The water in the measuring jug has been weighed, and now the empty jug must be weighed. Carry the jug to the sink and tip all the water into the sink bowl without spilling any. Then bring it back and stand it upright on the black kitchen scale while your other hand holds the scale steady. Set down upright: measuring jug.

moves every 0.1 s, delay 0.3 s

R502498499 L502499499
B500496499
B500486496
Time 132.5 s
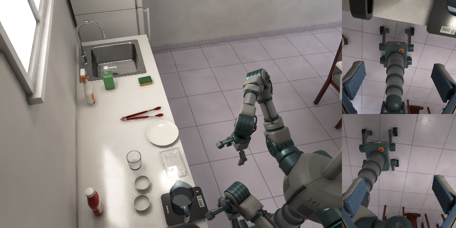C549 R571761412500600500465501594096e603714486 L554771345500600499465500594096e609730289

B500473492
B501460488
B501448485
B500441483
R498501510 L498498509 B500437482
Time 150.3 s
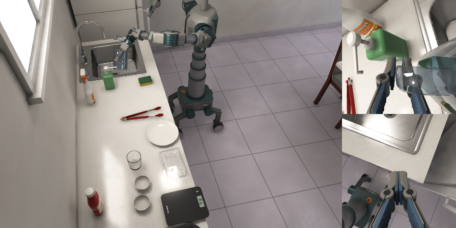C549 R456784765454582466440500580000e517744855 L403798638441565452501560580010e501746619

L503492505494500500500
L503493505493500500500
L503494506493500500500
L503494507493500500500e492497516
L502494507493501500500
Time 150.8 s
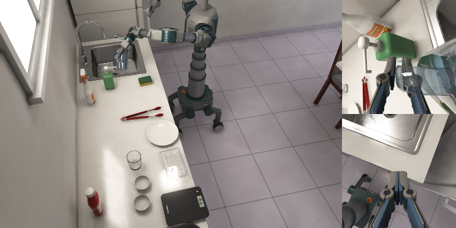C549 R456784765454582466440500580000e517744855 L403795640441557442501572569010e498744625

L503494507493501501500
L503496507493500501500
L503496507493500500500
L502496508493500500500e491508512
L502495508492500500500e491510511
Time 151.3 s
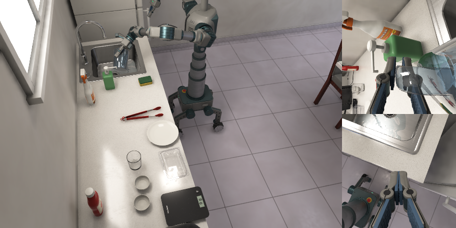C549 R456784765454582466440500580000e517743855 L404794644441546434501583556010e495742632

L503495509492500500500e492508512
L503491509493500500500
L503489509493500501500
L502487509492500501500
L502488510492500500500
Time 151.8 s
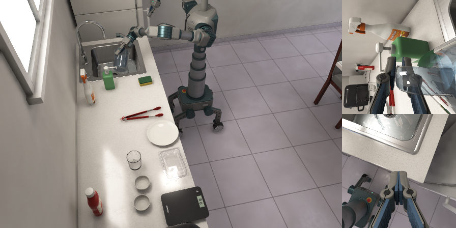C549 R456784765454582466440500580000e517743855 L404793649441534427501591542009e491744638

L502489510492500500500
L502489510492500501500
L502489511491501500500
L502489512490500500500
L502489514489500501500
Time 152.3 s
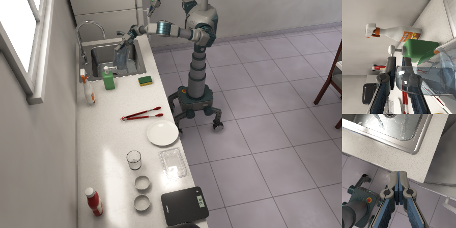C549 R456784765454582466440500580000e517743855 L404788654441522422500596527009e489743645

L502489516489500501500
L503489517488500500500
L503490517488500500500
L502491517488500501500
L502493516489500500500
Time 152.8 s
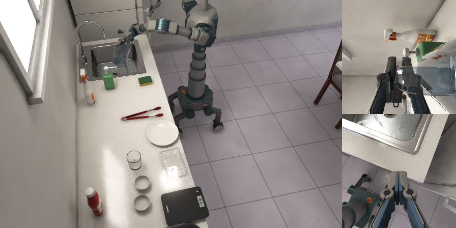C549 R456784765454582466440500580000e517743855 L404783662441506420500600507009e488743654

L502494514490501500500
L502495511492501501500
L502496507493500501500e497508511
L502497505495500500500e496510505
L502497502497500500500e497508501
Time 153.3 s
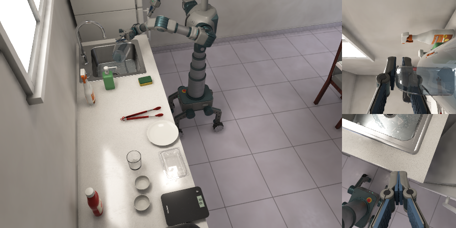C549 R456784765454582466440500580000e517743855 L404780671440489420500599486009e486745665

hold
hold
hold
hold
L502498498499500500500
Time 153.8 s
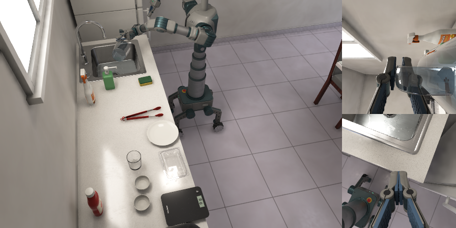C549 R456784765454582466440500580000e517743855 L404779673441483421499598480009e485747667

hold
hold
hold
hold
hold
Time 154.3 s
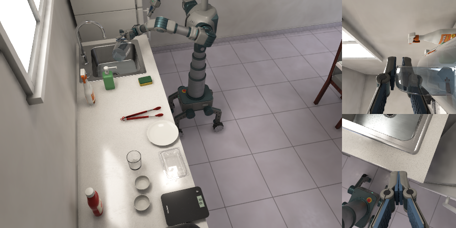C549 R456784765454582466440500580000e517743855 L404779673441483421500598479009e485747666

hold
hold
hold
hold
hold
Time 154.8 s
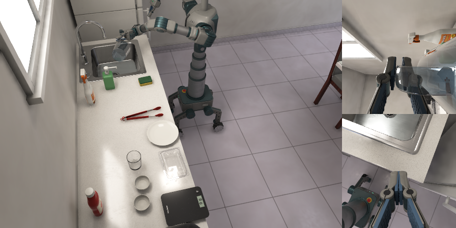C549 R456784765454582466440500580000e517743855 L404779673441483421500598479009e485747666

hold
hold
hold
hold
hold
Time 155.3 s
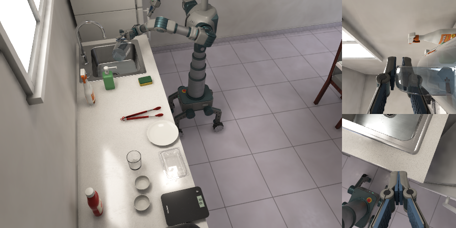C549 R456784765454582466440500580000e517743855 L404779673441483421500598479009e485747666

hold
hold
hold
hold
hold
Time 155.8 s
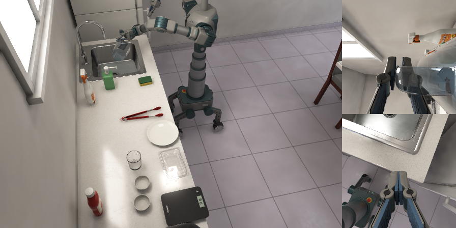C549 R456784765454582466440500580000e517743855 L404779673441483421500598479009e485747666

hold
hold
hold
hold
hold
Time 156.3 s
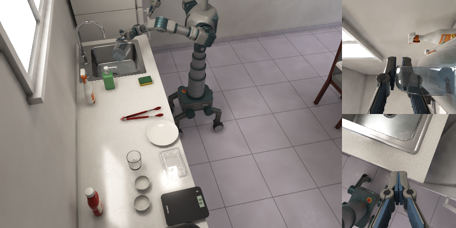C549 R456784765454582466440500580000e517743855 L404779673441483421500598479009e485747666

hold
hold
hold
hold
hold
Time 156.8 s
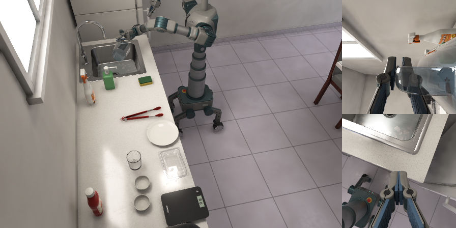C549 R456784765454582466440500580000e517743855 L404779673441483421500598479009e485747666

hold
hold
hold
hold
hold
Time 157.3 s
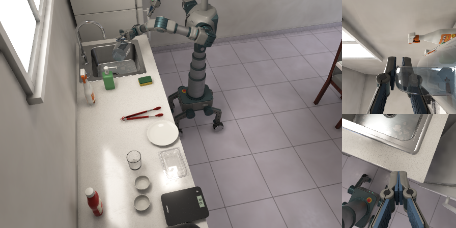C549 R456784765454582466440500580000e517743855 L404779673441483421500598479009e485747666

L502500494503500500500
L502502489507500500500
L501505481513500500500
L501508475517500499500
L501509472518500499500
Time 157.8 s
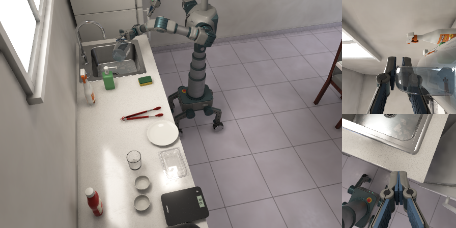C549 R456784765454582466440500580000e517743855 L404780672441486421500598482009e485747666

L501509472519499500500
L502508476519499500500e506498474
L503508481519500500500
L505506488519499500500
L507506496519498500500
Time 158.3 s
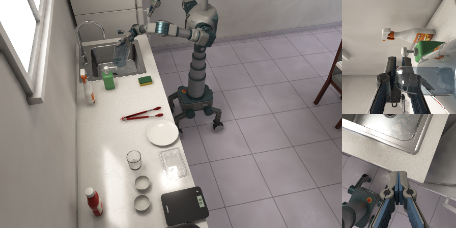C549 R456784765454582466440500580000e517743855 L404785659441512420500599515009e487746651

L508505505519498501500
L510504513519498502500
L512503519518497502500
L512503521518497502500e499502500
L512503523519497501500e499502500
